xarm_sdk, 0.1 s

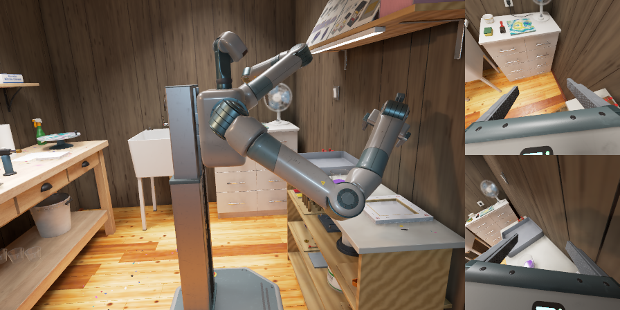R 673 -44 1061, 29 85 -45, 76 -49 -44, 128. L 229 709 1143, 22 66 -72, 98 -17 14, 128. Base. Camera 108 -1188 1303, -3 97 -25, 100 2 -5
right.set_servo_cartesian([672.8, -43.8, 1060.5, -136.1, -51.1, 20.3])
right.set_gripper_position(850)
left.set_servo_cartesian([229.0, 708.7, 1143.4, 168.7, -43.1, 88.0])
left.set_gripper_position(850)
base.move(0.0, 0.0, 0.0)

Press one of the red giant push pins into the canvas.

right.set_servo_cartesian([672.7, -43.6, 1060.5, -136.0, -51.1, 20.2])
left.set_servo_cartesian([228.9, 709.1, 1143.1, 168.7, -43.1, 87.9])
base.move(-10.5, 56.2, 0.9)
